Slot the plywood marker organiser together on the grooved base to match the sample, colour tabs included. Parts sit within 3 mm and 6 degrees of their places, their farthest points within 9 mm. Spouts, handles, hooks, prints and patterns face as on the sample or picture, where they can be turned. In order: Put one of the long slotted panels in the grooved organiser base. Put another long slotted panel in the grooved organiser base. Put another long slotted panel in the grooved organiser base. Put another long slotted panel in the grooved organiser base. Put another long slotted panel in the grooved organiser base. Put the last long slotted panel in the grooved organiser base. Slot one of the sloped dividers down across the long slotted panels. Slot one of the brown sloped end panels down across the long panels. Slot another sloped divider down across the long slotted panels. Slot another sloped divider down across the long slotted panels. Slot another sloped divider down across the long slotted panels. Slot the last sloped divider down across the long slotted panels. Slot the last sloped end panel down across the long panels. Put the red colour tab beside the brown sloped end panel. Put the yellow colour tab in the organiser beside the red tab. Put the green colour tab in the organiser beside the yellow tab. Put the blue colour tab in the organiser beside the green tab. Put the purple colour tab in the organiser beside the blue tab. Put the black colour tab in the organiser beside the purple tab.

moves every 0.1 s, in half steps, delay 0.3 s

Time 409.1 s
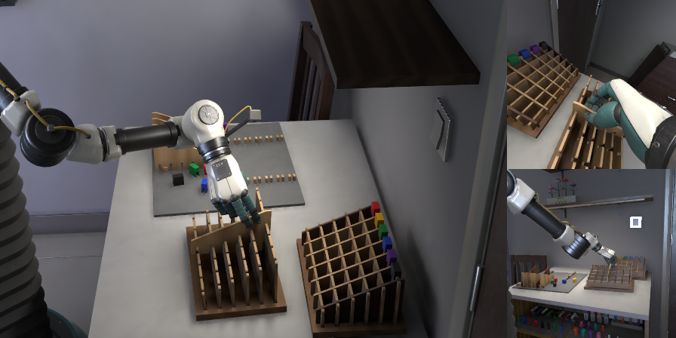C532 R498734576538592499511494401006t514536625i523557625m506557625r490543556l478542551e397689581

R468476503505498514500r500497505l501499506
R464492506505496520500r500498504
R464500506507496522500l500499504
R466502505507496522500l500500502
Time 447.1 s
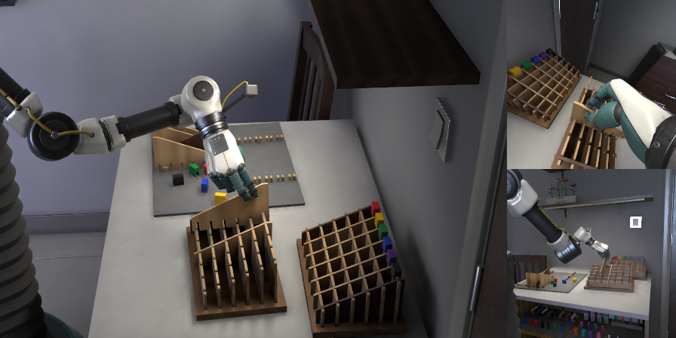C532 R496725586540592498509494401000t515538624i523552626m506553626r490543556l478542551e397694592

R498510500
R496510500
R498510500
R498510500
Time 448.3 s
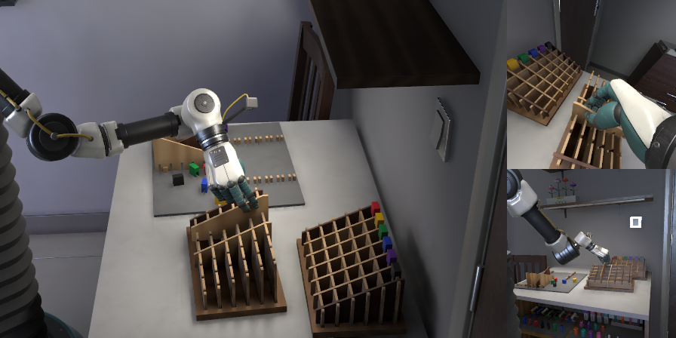C532 R496733586540592498509494401000t514538624i524552625m505553626r490543556l478542551e396696594

hold
Rt501511496i499495498m500495497
R498496500t500502500i500499500m500499500
R498494500t500498500i500502500m500502500
Rt500497500i500504500m500504500
R498494500498500498500t500493499i500508499m500509499r500499501l500499501
R494490500t501493500i500509500r500499502
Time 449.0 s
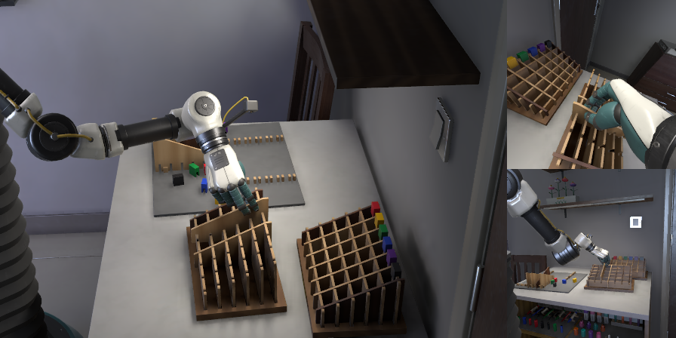C532 R496734586540592498509494401002t514536625i524553626m506553626r490543556l478542551e396696594

R484478503500498502500t501495500i500506500r500498506l500499504
R474466505502498508500t501500500r500499504
R470474505505496514500t500502500m501500500r500498507l501499506
R472490505507496520500
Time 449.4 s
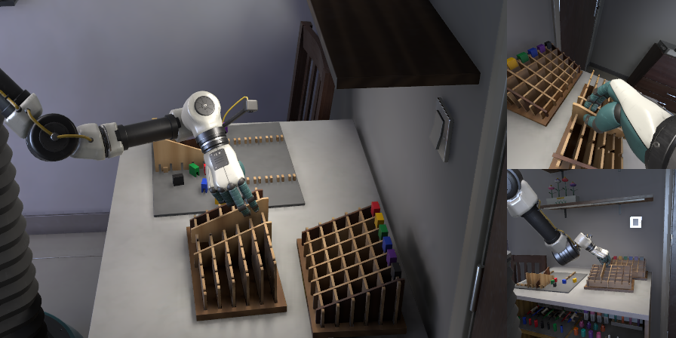C532 R496733586540592497509493401017t515530624i524561625m506562625r490542557l478541552e395696592

R472500505509496524500r500499504l501499504
R474500507509496524500
R476506507507496520500
R480510507505496516500r500500501
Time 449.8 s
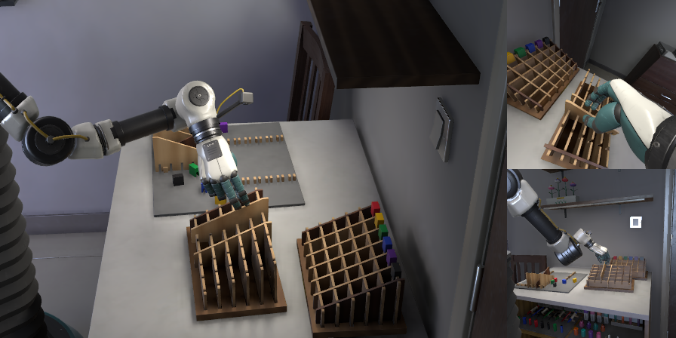C532 R490730587530595502513498401017t515531624i524562625m506562625r490540565l479539558e395695589

R486508505
hold
hold
R498496500500500500500
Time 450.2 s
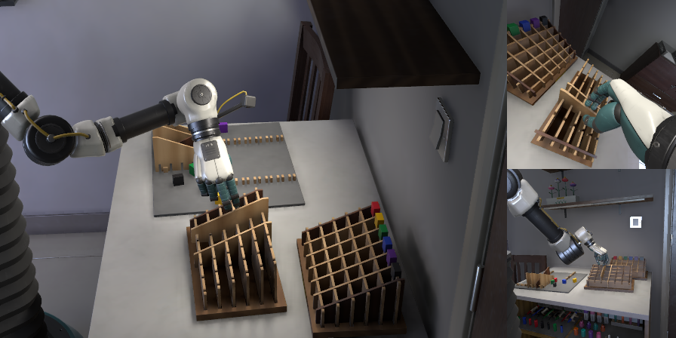C532 R485732588517598507515505401016t515531624i524562625m507562625r490540566l479539559e395695588

hold
R498500500
R498506500
R498508500
R498510500
R498512500i499500500
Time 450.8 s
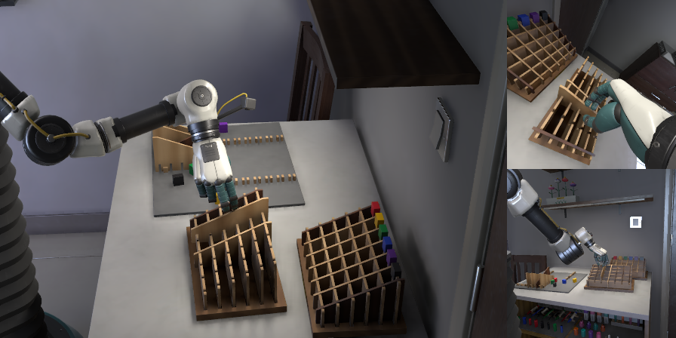C532 R485733588516598507515505401016t515531624i524562625m507562625r490540566l479539559e395695589

R498512500
R498510502
R498510502i500502501
R498510502
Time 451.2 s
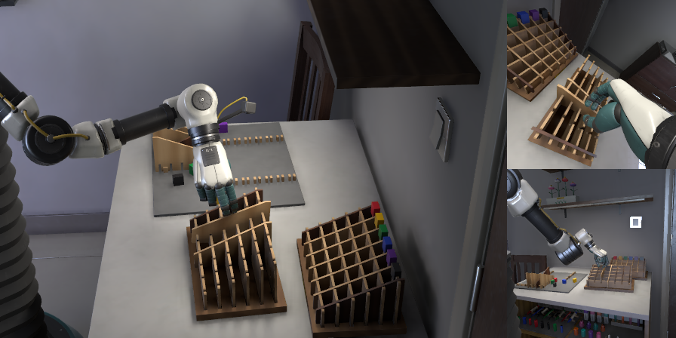C532 R485735588516598507515505401016t515531624i524561625m507562625r490540566l479539559e395695589

R498512502
R498512502i501502501
R498512502i501503501
R498512502
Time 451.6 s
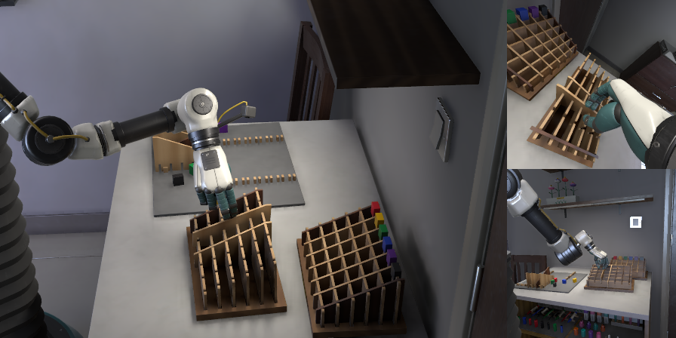C532 R485737588516598507515505401016t515531624i523561625m507562625r490540566l479539559e394696590

R500516502i501504501
R500516502i501504501
R500512502i501504501
R498510502
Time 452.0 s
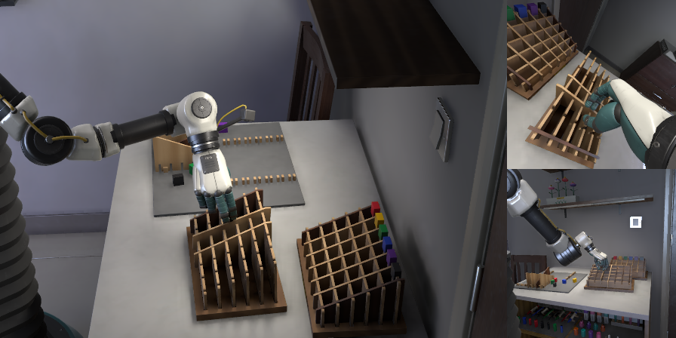C532 R485740588517598507515505401016t515531624i523561625m507562625r490540566l479539559e394696590

R498514504
R500518504
R500498502
Ri501505502
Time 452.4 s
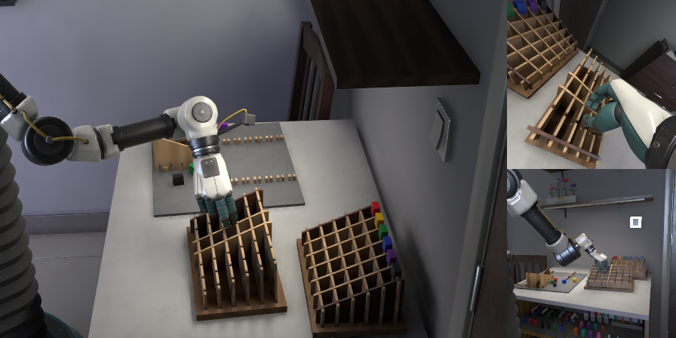C532 R485741588517598507515504401016t515531624i524561625m507562625r490540566l479539559e394697591

Ri501504501
hold
R498500504500500500500
hold
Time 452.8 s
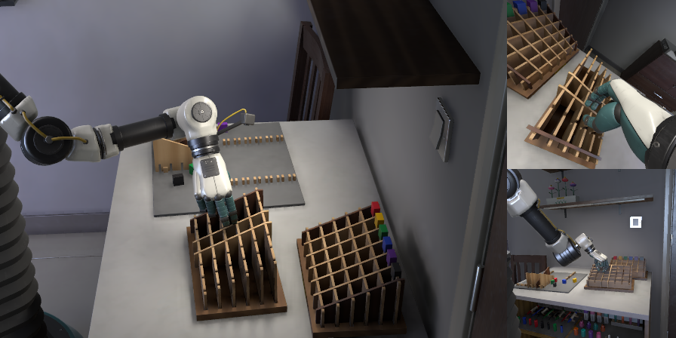C532 R485741588517598507515504401016t515531624i524562625m507562625r490540566l479539559e394696591

R500484504
R500456502
R495436514500488500500i499500500
R482438539500466498500i499497499
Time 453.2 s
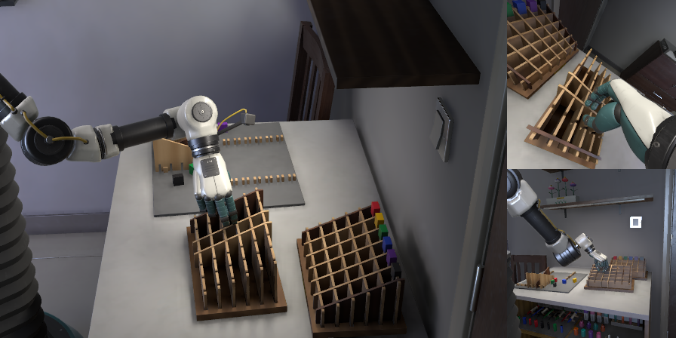C532 R485741588517598507515504401017t515531624i524563626m507562625r490540566l479539559e394696591

R471456563500448496500
R463476578502438494500
R463492584502432494500i500499500
R463498584502430496500
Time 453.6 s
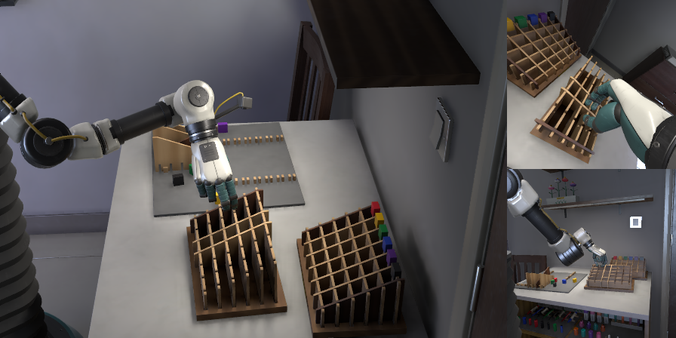C532 R483730593516598509530504405017t515531624i524564626m507562625r490540566l479539559e391697585

R465498584504430496500
R466498586504430496500
R466498586506432496500
R464498586506430496500
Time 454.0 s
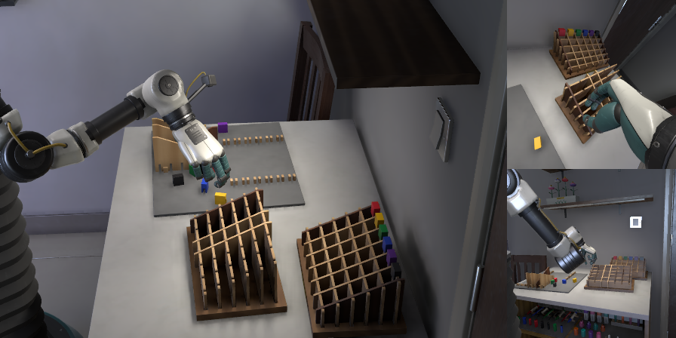C532 R476729611513598517572503430016t515531624i524562625m507562625r490540566l479539559e382702580

R466498586506430496500
R466498586506430496500
R466498586508430498500
R468498585508430500500
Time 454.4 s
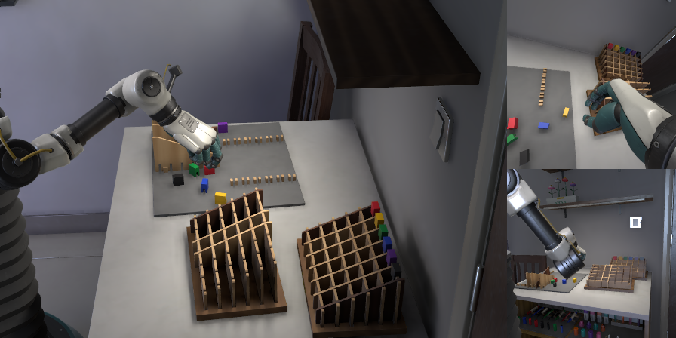C532 R468729629505597525597501474016t515531624i524562625m507562625r490540566l479539559e377704579

R470498585506432500500
R468498587506430500500
R468498589508430500500
R468496589508430502500
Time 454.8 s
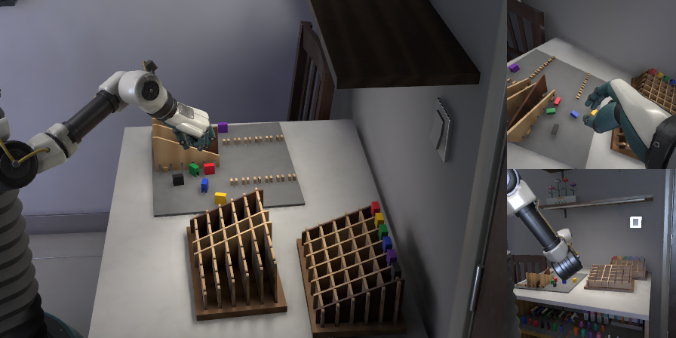C532 R461729647493596529597500524016t515531624i524562625m507562625r490540566l479539559e377705583

R468498589506430504500
R468498587504430504500
R466498588504430504500
R466496590506430504500
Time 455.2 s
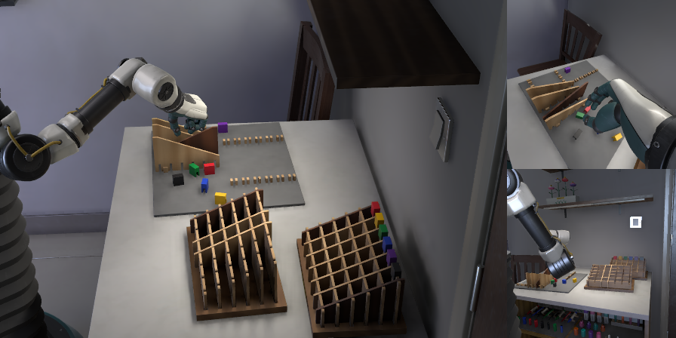C532 R454729665478594526573498569016t515531624i524562625m507562625r490540566l479539559e383705597

R466496590506430504500
R466496590504430504500
R469506575502442502500
R478524551502462502500
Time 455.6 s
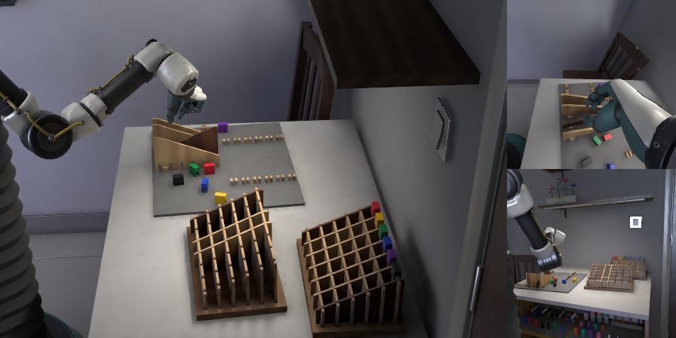C532 R447730684465593514530497595016t515531624i524562625m507562625r490540566l479539559e391700619

R485530525500478500500
R492514506500492500500
hold
hold
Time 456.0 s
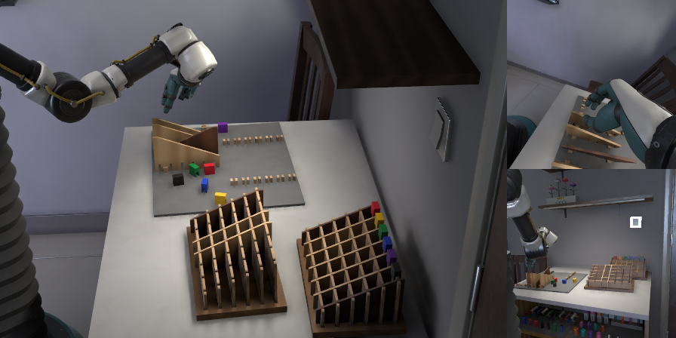C532 R442733697459591502494495600016t515531624i524562625m507562625r490540566l479539559e395691636

hold
hold
hold
hold
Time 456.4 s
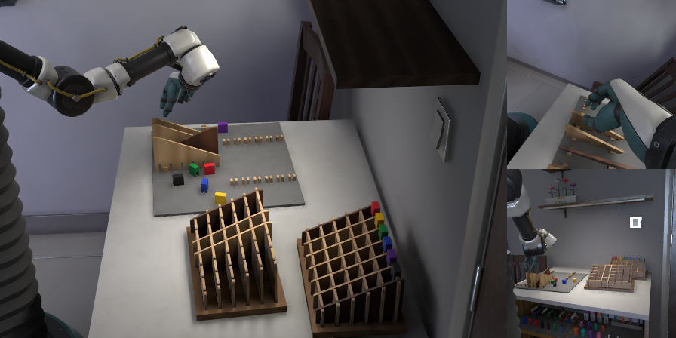C532 R441734697460591501492495600016t515531624i524562625m507562625r490540566l479539559e395691636

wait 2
R496518498500500498500
R496538496
R496544496500500498500
R498534500
R498518502
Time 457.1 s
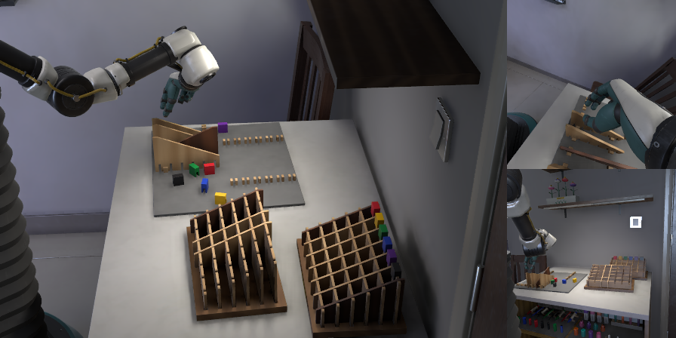C532 R441737697460592501492495600016t515531624i524562625m507562625r490540566l479539559e395691636

hold
hold
hold
R496498498t500505500i500495500m500496500
